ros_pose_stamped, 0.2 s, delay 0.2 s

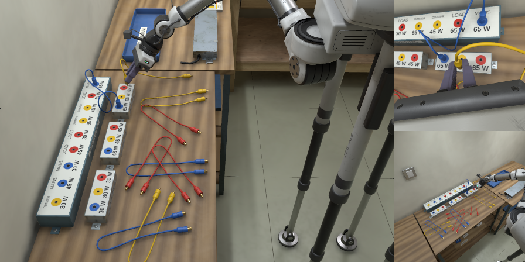R 809 -210 932, 59 23 -77, 27 -96 -7, 14. Base. Camera 516 976 1804, 3 -73 -69, -100 -4 -1
pose: {position: {x: 0.8090, y: -0.2100, z: 0.9320}, orientation: {x: -0.935, y: -0.117, z: -0.326, w: 0.081}}
gripper: {position: 0.0135}
base: {forward: 0.0000, left: 0.0000, turn_left: 0.000}

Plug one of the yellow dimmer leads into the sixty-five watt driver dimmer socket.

pose: {position: {x: 0.8344, y: -0.1990, z: 0.9082}, orientation: {x: -0.926, y: -0.117, z: -0.356, w: 0.047}}
gripper: {position: 0.0000}
